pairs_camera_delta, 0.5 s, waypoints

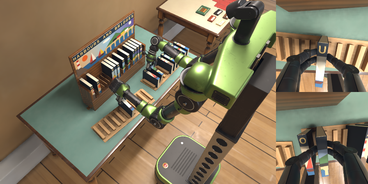R 105 -194 1826, 6 55 83, 63 -66 39, 18, tips 0 -17 145, 12 18 147, -12 18 147. L -106 58 1654, -10 61 79, 71 -51 48, 18, tips 0 18 144, 12 -17 146, -12 -18 146. Base. Camera 1480, 0 -60 -80

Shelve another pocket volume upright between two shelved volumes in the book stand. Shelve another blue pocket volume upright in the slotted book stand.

R: position x=+1 y=-77 z=-107 rotation rx=+14.2 ry=-14.5 rz=+10.7 grip=-15 thumb thumb_x=+0 thumb_y=+22 thumb_z=-10 index index_x=+0 index_y=-18 index_z=-7 middle middle_x=+0 middle_y=-18 middle_z=-7 | L: position x=+2 y=-32 z=-46 rotation rx=+15.1 ry=-14.5 rz=+8.9 grip=-15 thumb thumb_x=+0 thumb_y=-20 thumb_z=-9 index index_x=+0 index_y=+19 index_z=-8 middle middle_x=+0 middle_y=+18 middle_z=-7 | base forward=+0 left=+0 turn_left=+0.0
